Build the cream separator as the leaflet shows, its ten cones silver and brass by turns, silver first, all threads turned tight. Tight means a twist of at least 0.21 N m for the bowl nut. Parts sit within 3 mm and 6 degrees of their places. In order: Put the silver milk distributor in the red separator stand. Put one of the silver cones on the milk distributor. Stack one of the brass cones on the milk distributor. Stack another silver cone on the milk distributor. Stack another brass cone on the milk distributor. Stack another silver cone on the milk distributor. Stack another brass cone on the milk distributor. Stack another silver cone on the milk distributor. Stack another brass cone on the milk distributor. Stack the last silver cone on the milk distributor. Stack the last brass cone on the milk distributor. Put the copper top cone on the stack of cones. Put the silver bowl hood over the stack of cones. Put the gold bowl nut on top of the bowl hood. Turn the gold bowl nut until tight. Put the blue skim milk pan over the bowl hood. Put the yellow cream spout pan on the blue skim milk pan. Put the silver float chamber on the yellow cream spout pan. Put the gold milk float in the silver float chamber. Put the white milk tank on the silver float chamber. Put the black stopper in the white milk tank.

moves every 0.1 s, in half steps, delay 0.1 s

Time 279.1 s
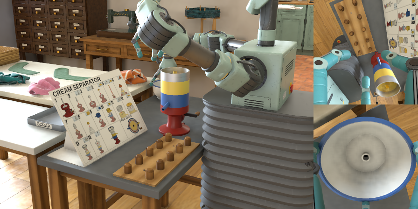C518 R509650793500600500599500513142t500408640i580546640m420546640e570584758 L489572613500600500404500529067t500542646i536479646m464479647e496540549

Rt500520507i471484510m530482510
Rt500520507m530483510
R501490496
R503472497
R504446486
R504418468
R506400446
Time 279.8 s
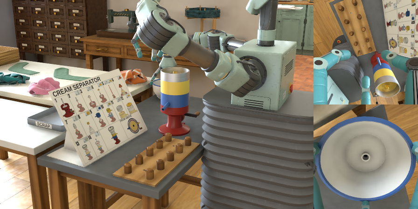C518 R508645792500600500599500513142t500409640i580546640m421545640e572580759 L489572614500600500404500529067t500542646i536479646m464479647e496540549

R508392425
R507394413
R507398403
R507404398
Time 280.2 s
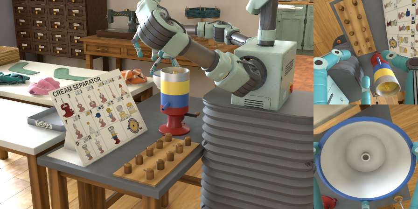C518 R509628780500600500599500513142t500409640i580546640m421546640e578569760 L489572613500600500404500529067t500542646i536479646m464479647e496540549

R508406394
R508410392
R509412391
R509416389
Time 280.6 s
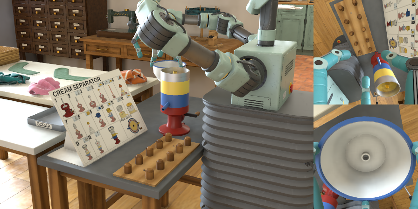C518 R510613762500600500599500513142t500409640i580546640m421546640e580560759 L489572613500600500404500529067t500542646i536479646m464479647e496540549

R508418386
R508420384
R508422384e475464470
R508424384e472464466
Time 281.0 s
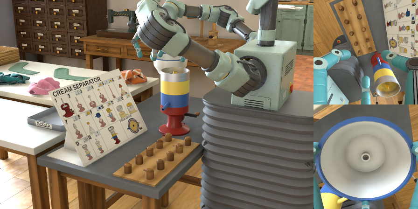C518 R510599743500600500599500513142t500409640i580546640m421546640e578552755 L489572613500600500404500529067t500542646i536479646m464479647e496540549

R508426384e469464463
R509428382e466456456
R509430380
R510434378
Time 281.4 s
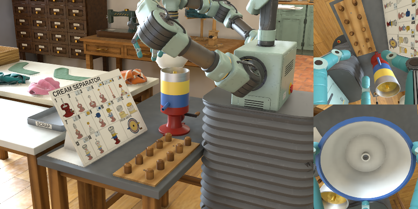C518 R511587722500600500599500513142t500409640i580546640m421545640e573545748 L489572613500600500404500529067t500542646i536479646m464479647e496540549

R510436378
R510440376
R509444374
R509452374
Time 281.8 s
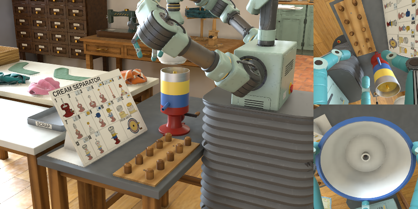C518 R512577701500600500599500513142t500409640i580546640m421545640e567537738 L489572613500600500404500529067t500542646i536479646m464479647e496540549

R510462376
R509478389
R510496409
R507512436
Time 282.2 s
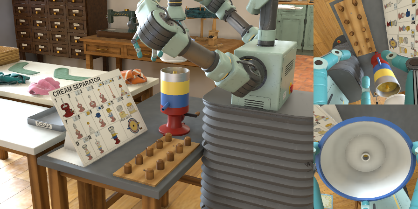C518 R513572680500600501599500513142t500409640i580546640m421545640e559533727 L489572613500600500404500529067t500542646i536479646m464479647e496540549

R506524462
R505524483
hold
hold
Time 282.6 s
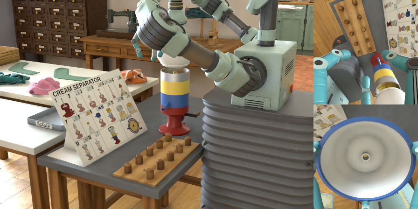C518 R513576674500600500599500513142t500409640i580546640m421545640e556536725 L489572613500600500404500529067t500542646i536479646m464479647e496540549

R504498499
hold
hold
hold
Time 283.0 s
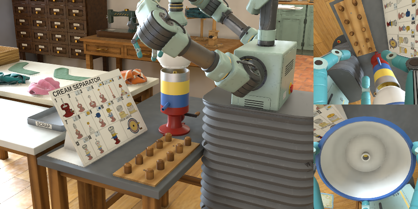C518 R513576673500600500599500513142t500409640i580546640m421545640e556536725 L489572613500600500404500529067t500542646i536479646m464479647e496540549

hold
R503496503t499520507i473486509m528484509
R503496505
hold
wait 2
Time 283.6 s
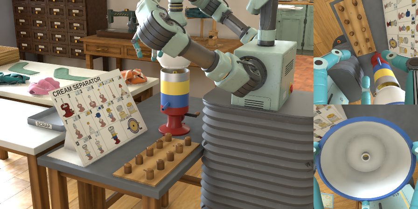C518 R513576674500600500599500513142t500409640i580546640m421545640e556537726 L489572613500600500404500529067t500542646i536479646m464479647e496540549

R504504501
R506514500
R506520500
R504522501
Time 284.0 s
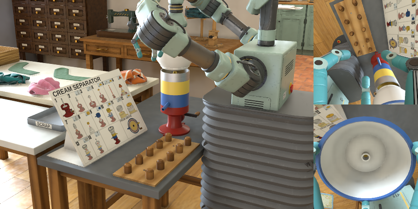C518 R513579674500600500599500513142t500409640i580546640m421545640e555538727 L489572613500600500404500529067t500542646i536479646m464479647e496540549

R504522501
R502520501
R504512501
hold
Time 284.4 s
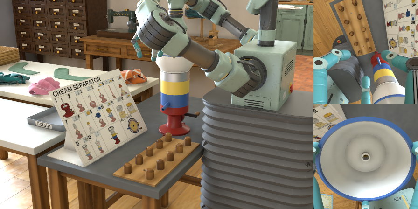C518 R513583674500600500599500513142t500409640i580546640m421545640e554541728 L489572613500600500404500529067t500542646i536479646m464479647e496540549

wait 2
R504500501t500510504i487493506m514492506
Rt500500501i500500501m500500501
R502498501t500498499i501501499m499501499
R502498501t500498498i502501498m498501498
Rt500497497i503501497m498501497
Rt500491492i508505494m492504494
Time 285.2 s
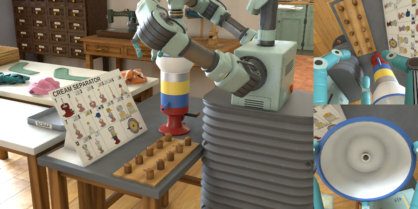C518 R513583674500600500599500513142t500406639i582547638m418547638e554541728 L489572613500600500404500529067t500542646i536479646m464479647e496540549

Rt500486490i513508491m487508491
Ri510506493m489507493
hold
Rt500498498i501501499
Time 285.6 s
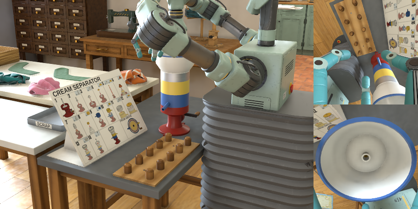C518 R513583674500600500599500513142t500393629i594554630m406554630e554541728 L489572613500600500404500529067t500542646i536479646m464479647e496540549

hold
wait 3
R504492501
R504480501
R504472501
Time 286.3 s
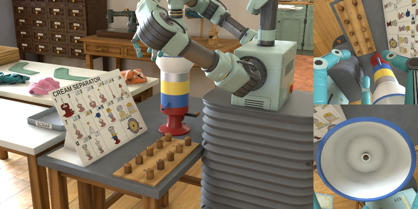C518 R513582674500600500599500513142t500392628i594555630m405555630e555540728 L489572613500600500404500529067t500542646i536479646m464479647e496540549

R504468499
R504474499
hold
hold
